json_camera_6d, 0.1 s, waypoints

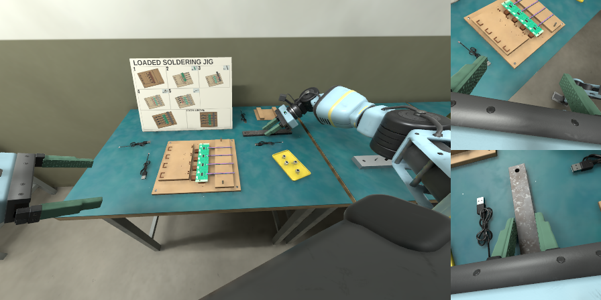R 188 -87 684, -72 53 46, -8 -72 69, 29. L -282 65 311, 60 10 79, 62 57 -54, 110. Base. Head -23 46. Camera 448, 0 -69 -72
{"right": {"position": [0.188, -0.087, 0.684], "rotation": [-0.693, -0.458, -0.556, -0.083, -0.716, 0.693], "gripper": 0.029}, "left": {"position": [-0.282, 0.065, 0.311], "rotation": [0.506, -0.816, -0.278, 0.619, 0.568, -0.542], "gripper": 0.110}, "base": [0.000, 0.000, 0.000], "head": [-0.394, 0.804]}

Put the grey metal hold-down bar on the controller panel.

{"right": {"position": [0.188, -0.098, 0.672], "rotation": [-0.689, -0.463, -0.558, -0.080, -0.716, 0.693], "gripper": 0.001}, "left": {"position": [-0.282, 0.064, 0.311], "rotation": [0.511, -0.809, -0.290, 0.613, 0.579, -0.537], "gripper": 0.110}, "base": [0.000, 0.000, 0.000], "head": [-0.394, 0.804]}
